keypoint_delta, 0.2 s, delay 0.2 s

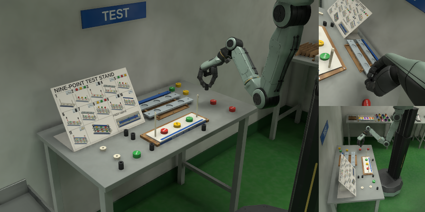R 265 718 1797, 0 100 1, -94 0 35, 11, tips 20 41 148, 31 72 149, 8 71 149, -13 51 67. Base. Camera 863, 0 43 90, 100 0 0

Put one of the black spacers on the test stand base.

R466459422489501502509501493t501512496i499494498m499495498r500500500 B500500500
